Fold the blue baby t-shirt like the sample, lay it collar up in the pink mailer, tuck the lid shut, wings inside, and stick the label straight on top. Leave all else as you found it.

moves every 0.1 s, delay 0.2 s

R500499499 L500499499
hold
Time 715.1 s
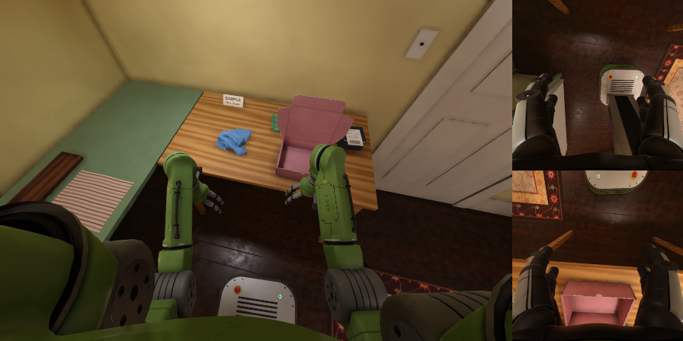C556 R547667326500600500401500514126t518426647i518574647m482574647r482426647e549619251 L447673326500600500599500486126t518574647i518426647m482426647r482574647e451629251 E508556

Re500499500 L500500499e500506502
R500500499
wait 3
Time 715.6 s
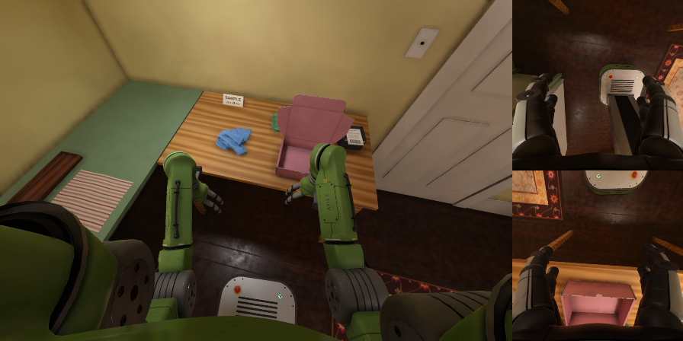C556 R547666326500600500401500514126t518426647i518574647m482574647r482426647e549618251 L447672326500600500599500486126t518574647i518426647m482426647r482574647e451629252 E508556

hold
B504504499
B510509498
B517515497
B523521496
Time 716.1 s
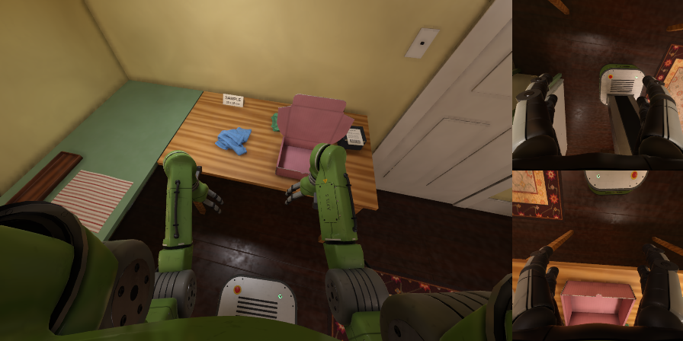C556 R547666327500600500401500514126t518426647i518574647m482574647r482426647e547618253 L446672327500600500599500486126t518574647i518426647m482426647r482574647e450629254 E507556

B529528495
B534533494
B539536493
B543539493
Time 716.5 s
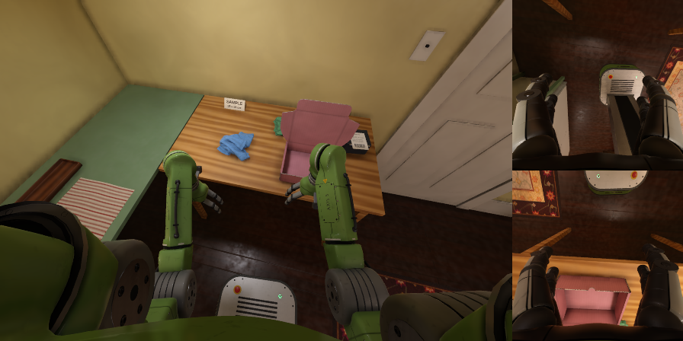C556 R547666327500600500401500514126t518426647i518574647m482574647r482426647e546618254 L446672326500600500599500486126t518574647i518426647m482426647r482574647e449629255 E507556

B546543492
B548545491
B550546491
B551547492
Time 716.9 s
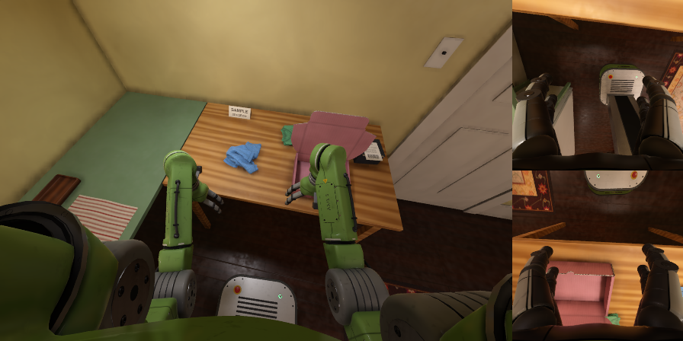C556 R547666326500600500401500514126t518426647i518574647m482574647r482426647e546618254 L447672326500600500599500486126t518574647i518426647m482426647r482574647e449629255 E507556

B551548491
B550547491
B548545492
B545542492
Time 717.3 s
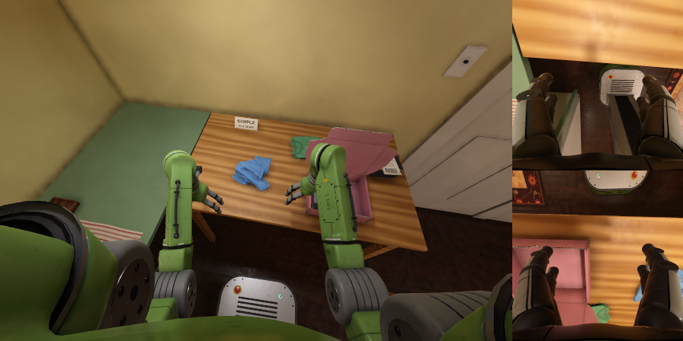C556 R547666326500600500401500514126t518426647i518574647m482574647r482426647e549618250 L447672326500600500599500486126t518574647i518426647m482426647r482574647e451629252 E508556

B541538493
B537534493
B532530494
B526525495
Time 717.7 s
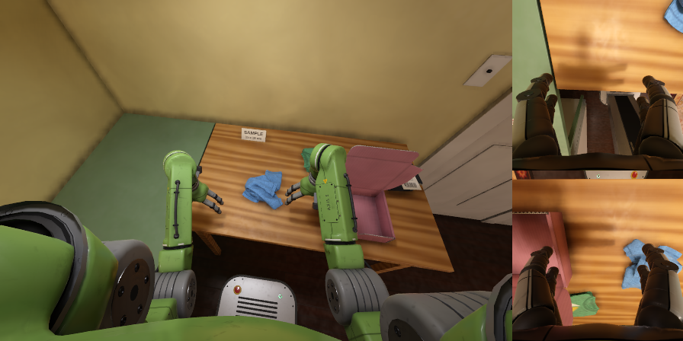C556 R548666326500600499401500514126t518426647i518574647m482574647r482426647e549618249 L447673325500600499599500486126t518574647i518426647m482426647r482574647e452629251 E508556

B520519497
B514513498
B508507499
hold
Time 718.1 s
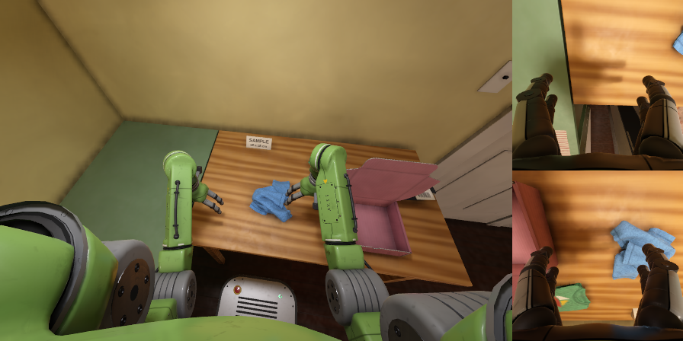C556 R548666325500600499401500514126t518426647i518574647m482574647r482426647e550618249 L447673325500600499599500486126t518574647i518426647m482426647r482574647e452629250 E508556

hold
hold
hold
hold
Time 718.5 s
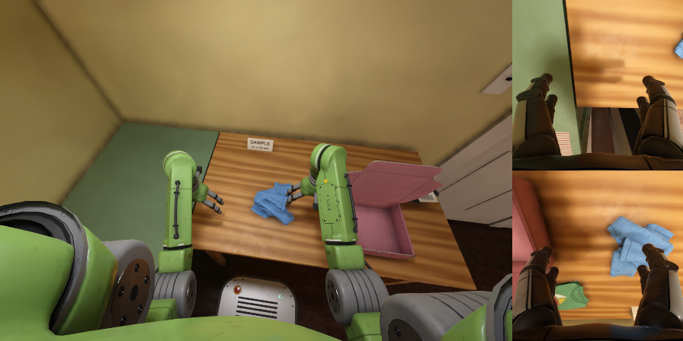C556 R547666326500600500401500514126t518426647i518574647m482574647r482426647e548618251 L447672326500600500599500486126t518574647i518426647m482426647r482574647e451629252 E508556

hold
hold
hold
hold
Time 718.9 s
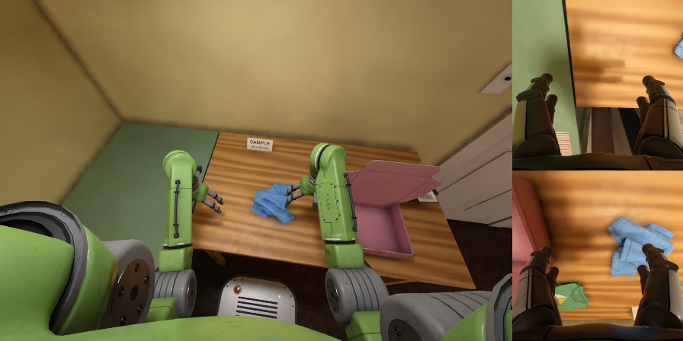C556 R547666326500600500401500514126t518426647i518574647m482574647r482426647e549618250 L447672326500600500599500486126t518574647i518426647m482426647r482574647e451629252 E508556

E494501
E480504
E469507
E470506
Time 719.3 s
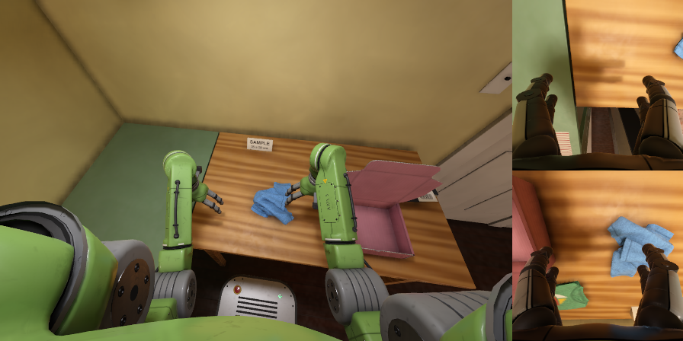C556 R546666327500600500401500513126t518426647i518574647m482574647r482426647e548618251 L445672325500600500599500487126t518574647i518426647m482426647r482574647e451629251 E507556

hold
hold
hold
hold
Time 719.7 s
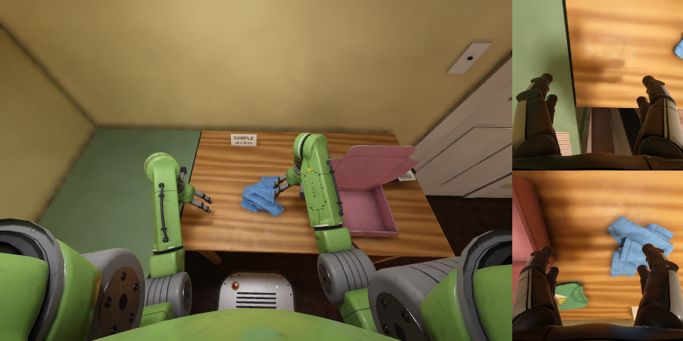C558 R535666332500600500400500501126t518426647i518574647m482574647r482426647e546617257 L435672319500600500600500499126t518574647i518426647m482426647r482574647e449629246 E500557

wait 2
R499500500 L501500501
R493501501 L503500506
R485501503 L506501512
R477502507 L509502519
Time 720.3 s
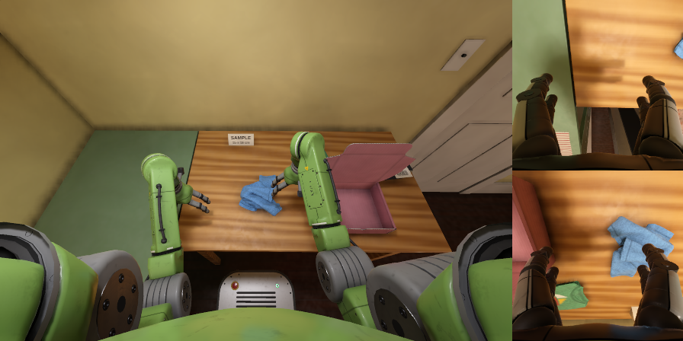C558 R534666332500600500400500501126t518426647i518574647m482574647r482426647e545617258 L435672319500600500600500499126t518574647i518426647m482426647r482574647e449629247 E500557

R470504509 L511502526
R467504509 L513503529
R466504509 L513503528
R467504509 L513502527
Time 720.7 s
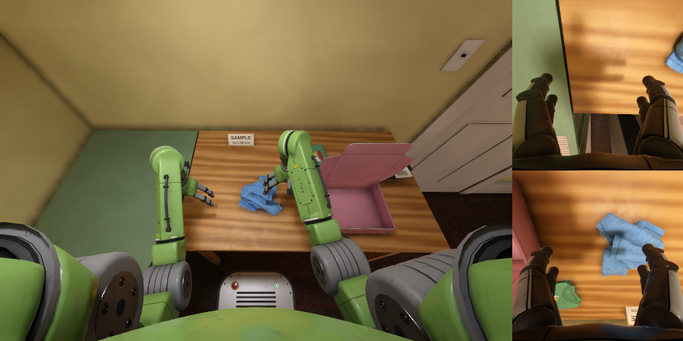C558 R521668336501600499400501501126t518426647i518574647m482574647r482426647e542618264 L440673331500600499600500499126t518574647i518426647m482426647r482574647e448628257 E500557

R468503508 L513501527
R474502506 L511501522
R482502505 L508500516
R491501502 L504500507
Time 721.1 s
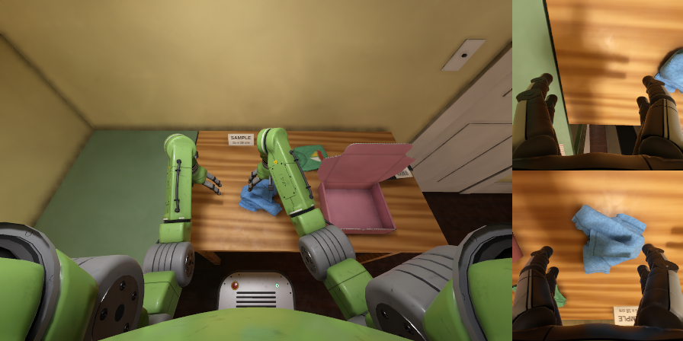C558 R509669340501600499400501501126t518426647i518574647m482574647r482426647e536619270 L445674341500600499600500499126t518574647i518426647m482426647r482574647e448627267 E500557

hold
hold
hold
hold
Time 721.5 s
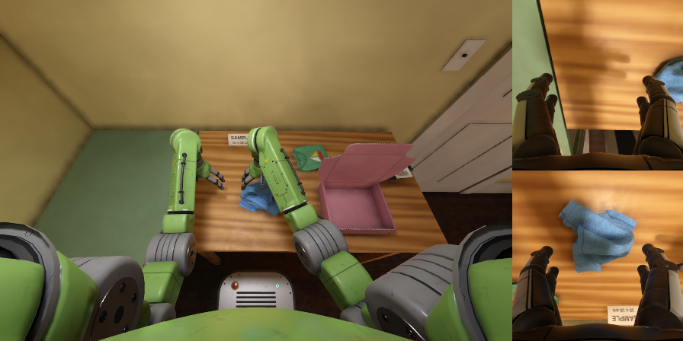C558 R505670341500600500400500501126t518426647i518574647m482574647r482426647e535619271 L446675344500600499600500499126t518574647i518426647m482426647r482574647e449627268 E500557

hold
R501499501t500505500i500495500m500495500r500505500 L503500498500501500500t500494500i500506500m500506500r500494500
R503500503t500511500i500489500m500489500r500511500 L506499496500502500500t500489500i500511500m500511500r500489500e501504497
R505500504t500512500i500489500m500489500r500511500e501497503 L510499493500503500500t500488500i500512500m500512500r500488500
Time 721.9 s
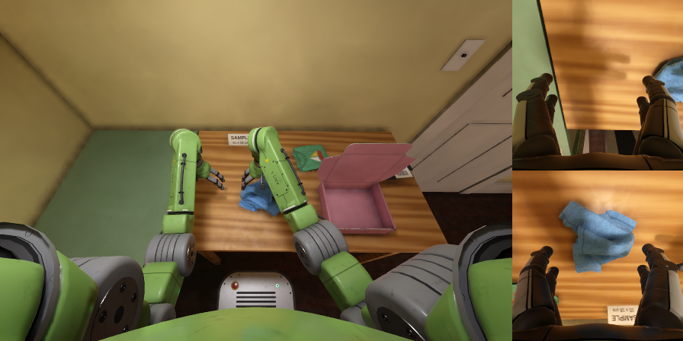C558 R505670341500600500400500501126t518426647i518574647m482574647r482426647e535619271 L447675344500600500600500499126t518574647i518426647m482426647r482574647e449627268 E500557

R506500505t500510500i500489500m500489500r500511500 L512499491500503500500t500491500i500511500m500511500r500489500
R506500506t500507500i500489500m500489500r500511500 L513499491500504500500t500493500i500511500m500511500r500489500
R506502506t500505500i500489500m500489500r500511500 L513500491500504500500t500495500i500511500m500511500r500489500
R506501506t500505500i500489500m500489500r500511500 L513499492500504500500t500495500i500511500m500511500r500489500
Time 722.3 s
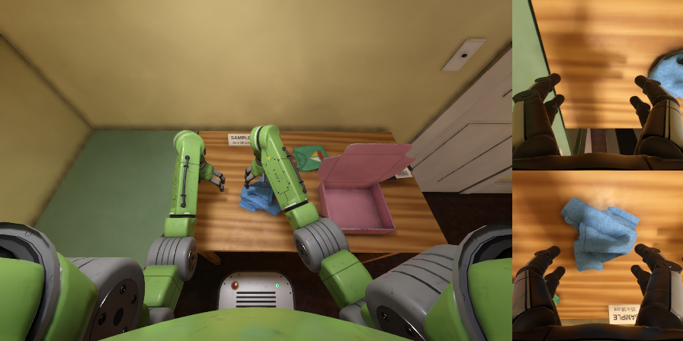C558 R507670344500600500400500501104t518440647i518560647m482560647r482440647e536618273 L451675341500600500600500494104t518560647i518440647m482440647r482560647e450628265 E500557

R505501506t500506500i500489500m500489500r500511500 L513500492500504500500t500494500i500511500m500511500r500489500
R505501506t500507500i500489500m500489500r500511500 L513500491500504500500t500493500i500511500m500511500r500489500e502504493
R505502506t500508500i500489500m500489500r500511500 L513499491500504500500t500492500i500511500m500511500r500489500e502503494
R505502505t500509500i500489500m500489500r500511500 L513499491500504500500t500491500i500512500m500512500r500488500e502501495
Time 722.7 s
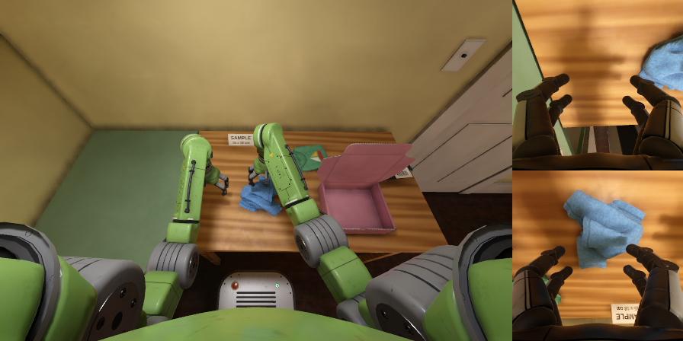C558 R510671347500600499400500501081t518448647i518545647m482545647r482455647e536618275 L457675338500600500599500487081t518552647i518455647m482455647r482545647e451628262 E500557

R504501505t500509500i500488500m500488500r500512500 L513499491500504499500t500491500i500512500m500512500r500488500e502500495
R504502505t500509500i500488500m500488500r500512500 L513500491500503499500t500491500i500511500m500511500r500489500e502501495
R504502506t500509500i500494500m500494500r500506500 L513500491500503500500t500490500i500505500m500505500r500495500e502500496
R504502506t500512500i500495500m500495500r500505500 L513500491500504500500t500488500i500504500m500504500r500496500e502500495
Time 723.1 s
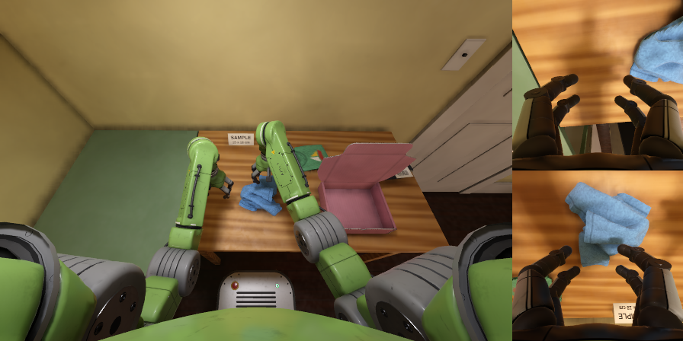C558 R511672349500600499400500501060t518458647i518534647m482534647r482466647e536618277 L462674334500600500598500482060t518542647i518467647m482467647r482533647e451628259 E500557

R503502505t500505499i500498499m500498499r500502499e500499503 L513501490500504500500t500495500e501502495
R503503505t500507498i500486496m500486496r500514496e500498505 L513501490500504500500t500493499i500514497m500514497r500486497
R503503505t500503500i500499500m500499500r500501500 L513502489499504500500t500497500i500501500m500501500r500499500
R503503506t500504499i500496499m500496499r500504499 L513502490500503499500t500494498i500506498m500506498r500494498
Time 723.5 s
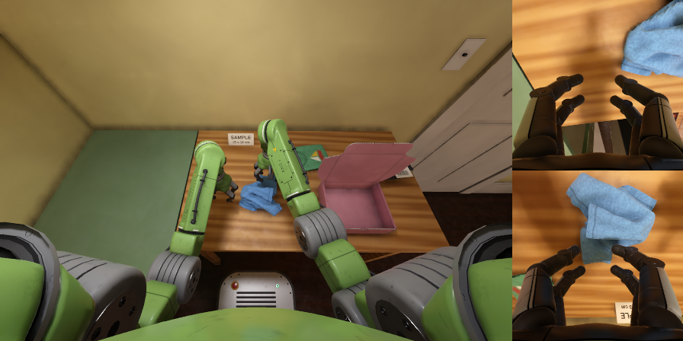C558 R513673352500600499400500501041t518469646i518526646m482526646r482474646e536617279 L468675330499600500597501476042t518531647i518474647m482474647r482526647e452629256 E500557

R503503506t500511498i500490497m500490497r500510497 L513502490500503499500t500498500i500495501m500495501r500505501
R503504505t500502501i500504501m500504501r500496501 L513503490500503500500
R503504504t500499501 L512503491500504500500
R503505504 L512503492500504500500
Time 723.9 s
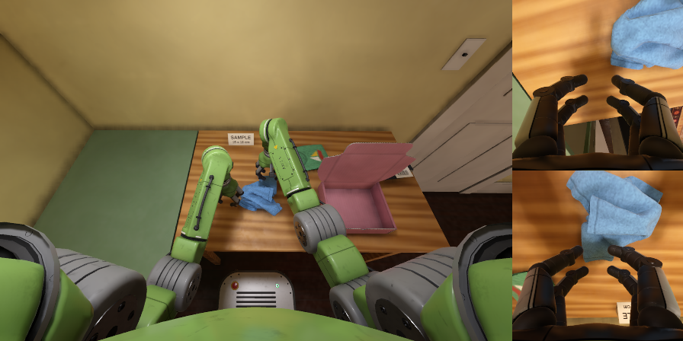C558 R514675355500600499400500501024t518477645i518518644m482518644r482482644e536617282 L474676326500600500596500471036t518527646i518475646m482475646r482525646e452629253 E500557

R502505504 L512503493500503500500i500499500r500501500
R502505504 L512504493500503500500m500499500
R502505503 L511505494499504499500
R502507503 L510506495500503499500
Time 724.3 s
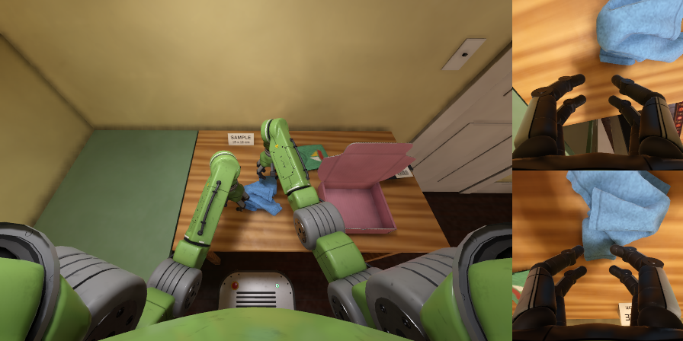C558 R515677357500600499400500501038t518473646i518527647m482527647r482473647e536618284 L478677323499600500594501467038t518527646i518474647m482474647r482526647e452630252 E500557

R502508503 L510507496500503500500
R501510502 L510510496500503500500
R501511502 L509511497500503500500
R501509502 L508509498
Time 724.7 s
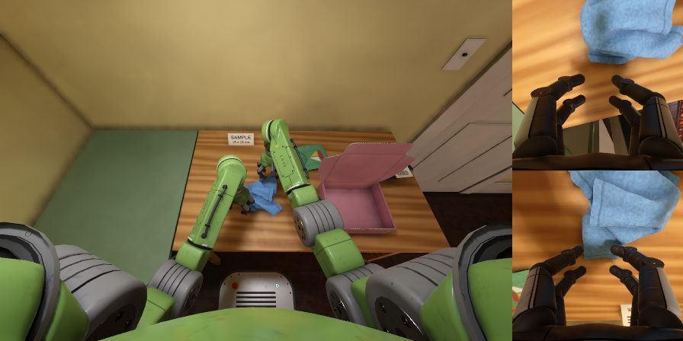C558 R516681359500600499400500501038t518473646i518527647m482527647r482473647e536619285 L483680322500600500592500462038t518527646i518473647m482473647r482527647e453631252 E500557

R501506501 L505507498500502500500
R500504499 L503504498
hold
hold
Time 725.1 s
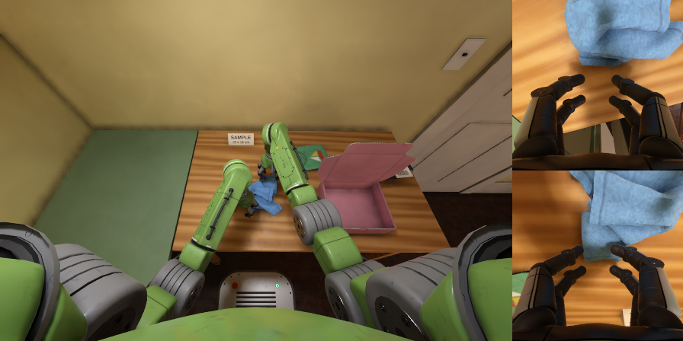C558 R516685360500600499400500501038t518473646i518527647m482527647r482473647e536620285 L486684321499600500591500459038t518527646i518473647m482473647r482527647e453632252 E500557

hold
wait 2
R500498498 L500499499
hold
hold
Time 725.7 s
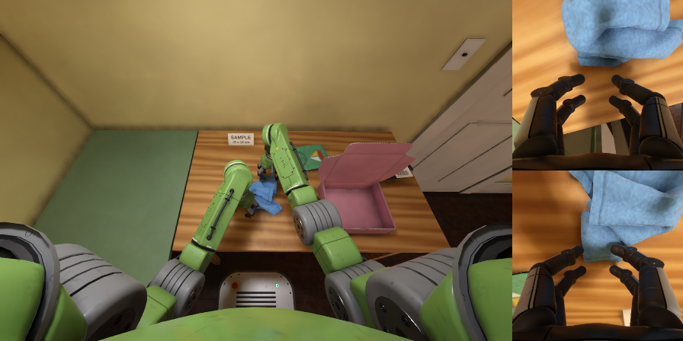C558 R516684360500600500400500501038t518473646i518527647m482527647r482473647e536620285 L486684321500600500591500459038t518527646i518473647m482473647r482527647e453632252 E500557

hold
R500502499e500495501 L500502499e500496499
R500504500e500496501 L500506499e499497499
R500505500e500500501 L500509499e499501499
R500507499e500501501 L500511499e500506499
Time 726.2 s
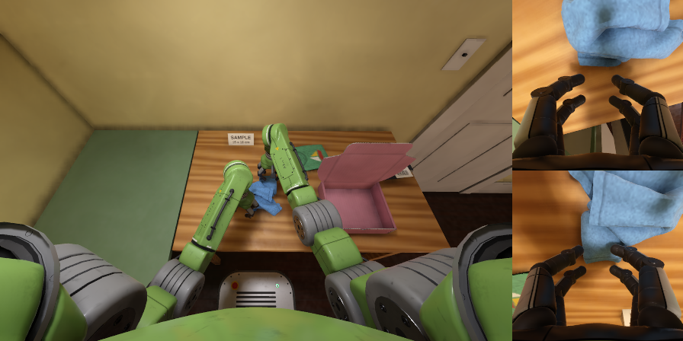C558 R516687360500600500400500501038t518473646i518527647m482527647r482473647e536620286 L486687321500600500591500459038t518527646i518473647m482473647r482527647e453632252 E500557

R499507499 L500510499
R499507499 L500509499
R499506500 L500507500
R500506499 L501506500
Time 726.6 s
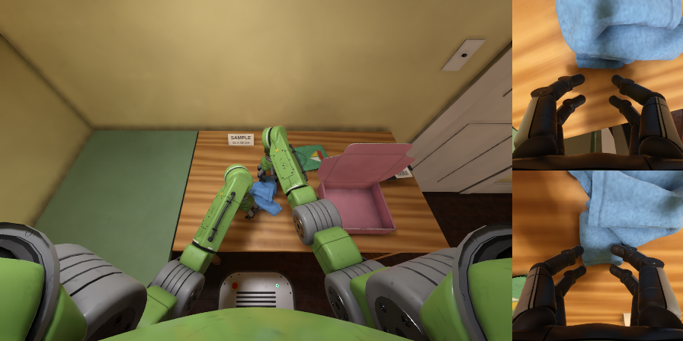C558 R516689360500600500400500501038t518473646i518527647m482527647r482473647e536620286 L486691321500600499591500459038t518527646i518473647m482473647r482527647e453633251 E500557

R500505499 L502505502
R500504499 L503504505
R500504499 L504503508
R500505499 L504503510
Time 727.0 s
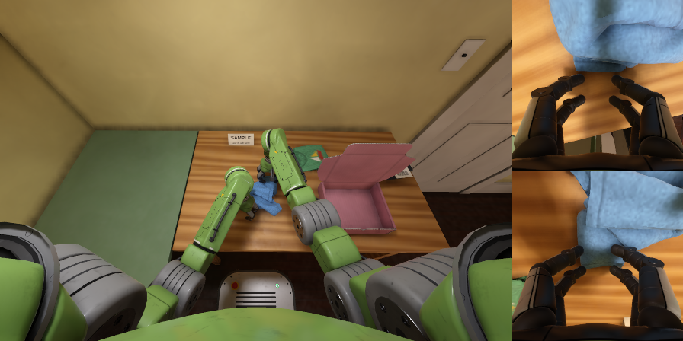C558 R516691360500600500400500501038t518473646i518527647m482527647r482473647e536620286 L486693322500600500591500459038t518527646i518473647m482473647r482527647e454634253 E500557

R500507499 L504503509
R501508499 L504503506
R501507499 L502504503
R500505499 L500504500
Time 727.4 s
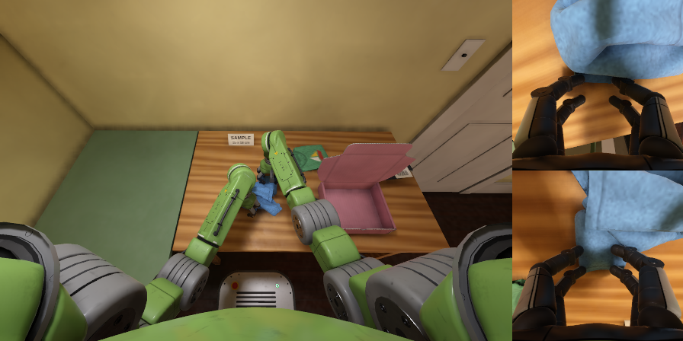C558 R515694360500600499400500501038t518473646i518527647m482527647r482473647e536621286 L488695326500600499591500459038t518527646i518473647m482473647r482527647e455634257 E500557

L500502499
hold
hold
L500500500
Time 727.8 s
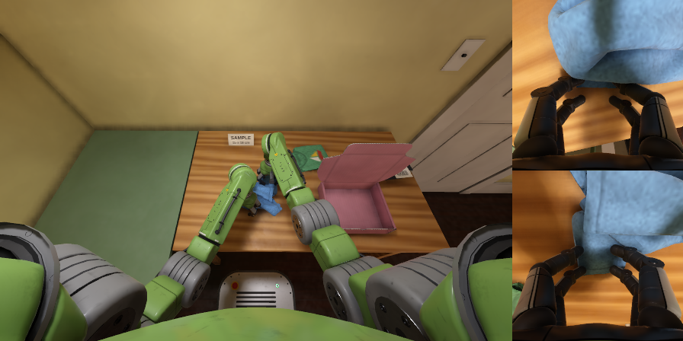C558 R515696360500600500400500501037t518473646i518526646m482527647r482473647e536622287 L488696326500600500591500459038t518527646i518473647m482473647r482527647e455634257 E500557

L500501500
Ri500502501
L500501499
hold
hold
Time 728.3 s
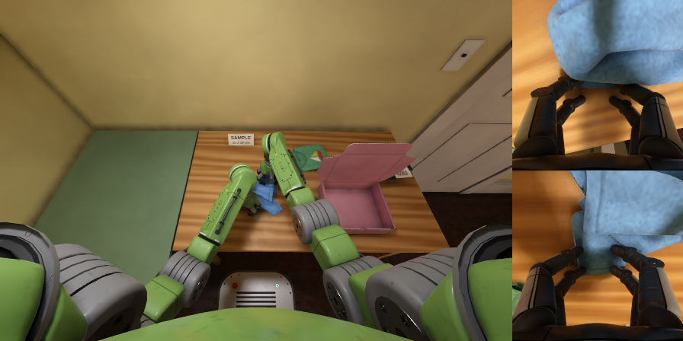C558 R515696360500600500400500501037t518473646i518526646m482527647r482473647e536622287 L488697327500600500591500459038t518527646i518473647m482473647r482527647e455634257 E500557

hold
Rt500501500i500500501m500498500r500502500 Lt500499500i500501500m500502500r500498500
Rt500504500i500496500m500495500r500505500 Lt500495500i500505500m500505500r500495500
hold
Rt500504500i500495500m500495500r500505500 Lt500495500i500505500m500505500r500495500
Rt500504500m500494500r500505500 Lt500495500i500505500m500505500r500495500
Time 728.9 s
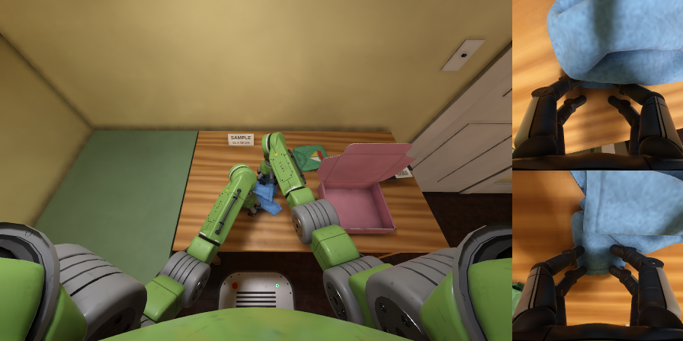C558 R515696360500600500400500501033t518476646i518525646m482523647r482477647e536622287 L488697327500600500591500459031t518524646i518476646m482477647r482523647e455634257 E500557

Rt500504500i500496500r500505500 Lt500495500i500505500m500505500r500495500
Rt500504501i500496501m500494500r500505500 Lt500495500i500505500m500505500r500495500
Rt500504501m500494500r500506500 Lt500495500i500505500m500505500r500495500
Rt500505500i500496501m500494500r500506500 Lt500495500i500505500m500505500r500495500
